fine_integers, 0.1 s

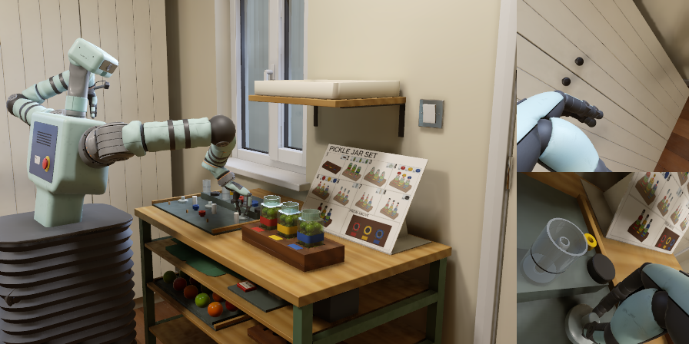R 543 -232 35, 0 0 -100, 55 -84 0, 2, tips 13 29 105, 13 51 105, 5 37 60. L 305 468 346, 0 -1 -100, -41 -91 1, 81, tips 13 10 103, 18 -89 104, 3 -90 105. Base. Camera -529 -1642 525, 62 76 -19, 78 -63 -1
54291,-23204,3497,30082,8966,-58,207,1258,2945,10464,1297,5119,10532,497,3706,5955,30527,46843,34564,30637,-6614,17,8060,1275,1033,10331,1780,-8903,10426,345,-8952,10525,0,0,0

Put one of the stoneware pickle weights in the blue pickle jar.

54284,-23201,3511,30080,8968,-56,0,1284,3584,10302,1381,4507,10366,496,3703,5718,30532,46833,34566,30639,-6614,21,8060,1274,1032,10332,1780,-8902,10426,344,-8952,10525,-1,-2,1
